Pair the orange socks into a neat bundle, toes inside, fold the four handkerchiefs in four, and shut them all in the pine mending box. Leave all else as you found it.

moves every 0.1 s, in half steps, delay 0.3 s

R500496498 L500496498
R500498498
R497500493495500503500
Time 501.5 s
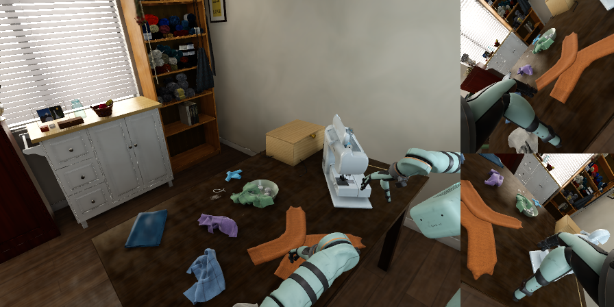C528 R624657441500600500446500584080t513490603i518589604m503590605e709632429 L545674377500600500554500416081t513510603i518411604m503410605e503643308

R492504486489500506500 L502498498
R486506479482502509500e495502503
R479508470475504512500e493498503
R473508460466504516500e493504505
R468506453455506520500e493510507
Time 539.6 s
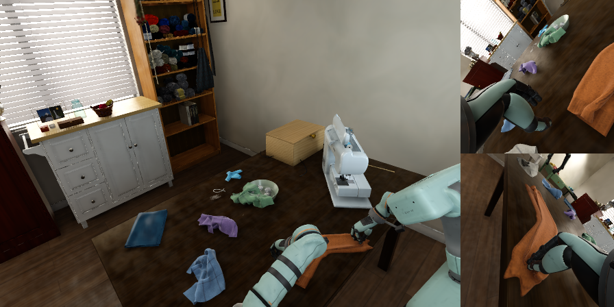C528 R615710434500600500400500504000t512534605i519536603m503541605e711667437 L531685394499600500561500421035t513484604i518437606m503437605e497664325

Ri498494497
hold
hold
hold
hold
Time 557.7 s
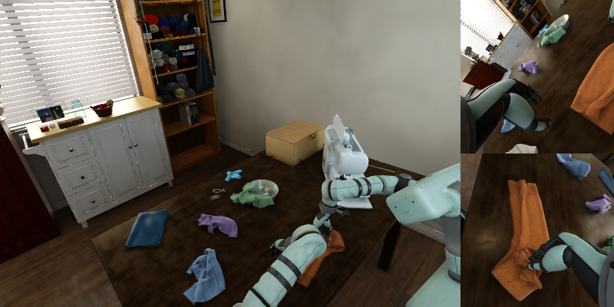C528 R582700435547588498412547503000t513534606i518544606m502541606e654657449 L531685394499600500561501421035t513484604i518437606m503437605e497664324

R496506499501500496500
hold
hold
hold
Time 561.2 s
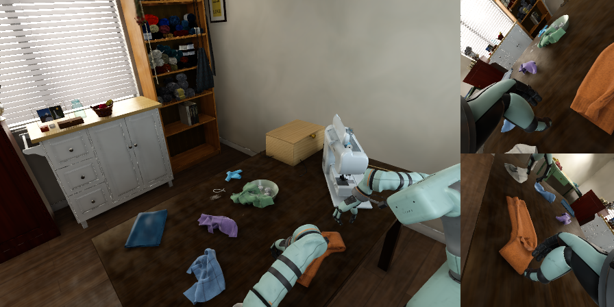C528 R600688439508600500400508503025t513521605i518559605m504558605e690660448 L531684394499600500561501421035t513484604i518437606m503437605e497664324

hold
R496510491499500504500t500498500i500502500m500502500 L489494492500506500500
R489524486501500506500t500492500i500507500m500508500 L474494485500512498500
R485530483500500508500 L467494483500516498500
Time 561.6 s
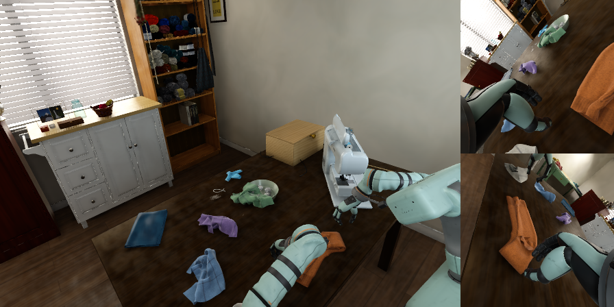C528 R600688439509600500400509503025t513521605i518559605m504558605e690660447 L531685394499600500561500421035t513484604i518437606m503437605e497664324

R487534483500500508500m500505500 L465494483500520500500
R494536489500500508500 L467496481500522500500e506540460
R498536491501500506500 L467496481500520500500e509542465
R499534494499500504500 L470498484500520500500e510536471
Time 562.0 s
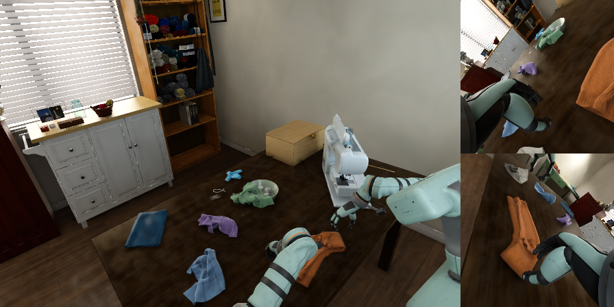C528 R597694437504600500400504504038t512514605i518565605m504565605e690665447 L525684392500600500553500415035t513484604i518437606m503437605e496667318

R501530496 L472498486502520500500
R502526498 L478498490500516502500
R500518498 L483498491500514502500
R502510498 L491496494
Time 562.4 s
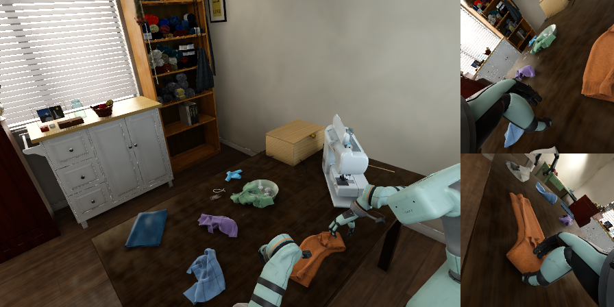C528 R596703435500600500400500503040t512513605i518565605m504565605e691672445 L518684389501600500538500408035t513484604i518437606m503437605e498675309

R502502498 L499496496500502500500
L502496498
hold
hold
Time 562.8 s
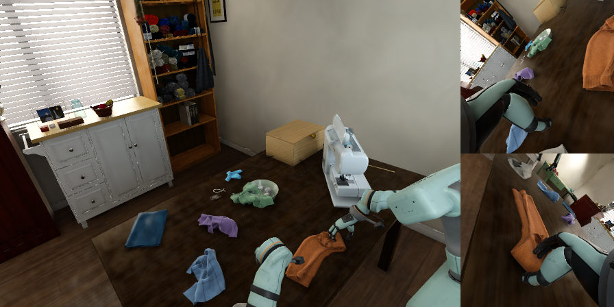C528 R597707435500600500400500504040t512513605i518565605m504565605e692675444 L515684387500600501530500405035t513484604i518437606m503437605e499678305

hold
R500498498
R500500498
R502502498
R502502498
R502502500
hold
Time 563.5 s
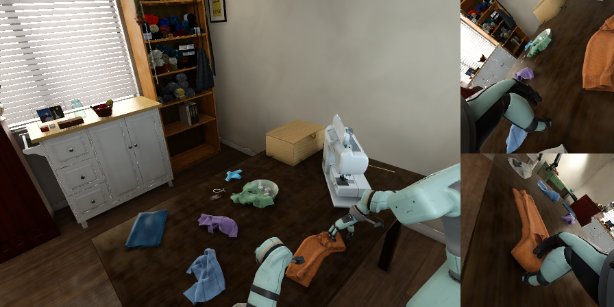C528 R596707435500600500400500503040t512513605i518565605m504565605e692675444 L515684387500600500530500405035t513484604i518437606m503437605e499678305

R500498498
R500500498
hold
R502502498
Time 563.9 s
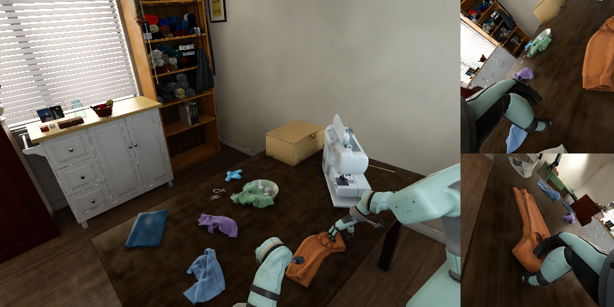C528 R597708435500600500400500503040t512513605i518565605m504565605e692675444 L515684387500600500530500405035t513484604i518437606m503437605e499678305

hold
hold
R500498498
hold
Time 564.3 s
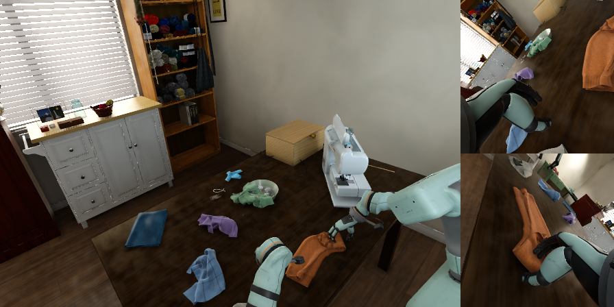C528 R597709435500600500400500503040t512513605i518565605m504565605e692676444 L515684387500600500530500405035t513484604i518437606m503437605e499678305

hold
Rm500501500
hold
Ri500500501
R502500498
hold
R500500500
R500500500i499501500
hold
